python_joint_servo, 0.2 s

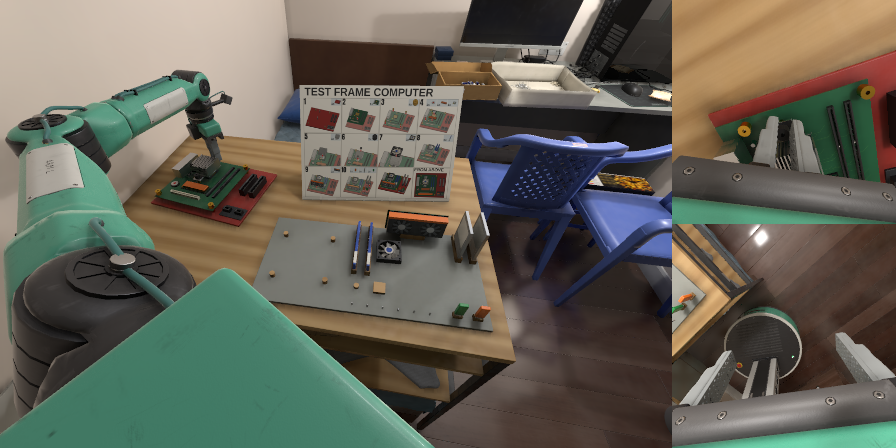R joints 113 56 -91 124 -69 98 -111, 441 -235 284, 0 0 -100, 0 -100 0, 110. L joints 57 82 -62 56 89 -83 -34, 463 827 58, 1 0 -100, -14 -99 0, 14. Torso joints 603. Base. Head 40 47. Camera 115 53 574, 52 44 -73, 64 -77 0
right.servo_j([1.975, 0.982, -1.592, 2.164, -1.207, 1.703, -1.937])
right.gripper.move(0.110)
left.servo_j([0.997, 1.424, -1.082, 0.978, 1.554, -1.451, -0.600])
left.gripper.move(0.014)
torso.move(0.603)
base.move(0.000, 0.000, 0.000)
head.move(0.697, 0.822)

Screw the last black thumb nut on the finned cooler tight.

left.servo_j([1.025, 1.426, -1.120, 0.983, 1.555, -1.448, -0.709])
left.gripper.move(0.010)
